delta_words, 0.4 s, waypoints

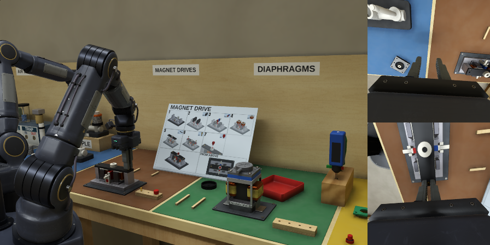R -224 409 1269, 0 100 0, 53 0 85, 7. L -465 317 1524, 0 100 0, 86 0 -52, 35. Base. Camera 499, -1 20 98, 100 4 0

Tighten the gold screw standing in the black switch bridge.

R down 1 near 1 cw 51 close 2 L right 0 tipaway 0 B500500500
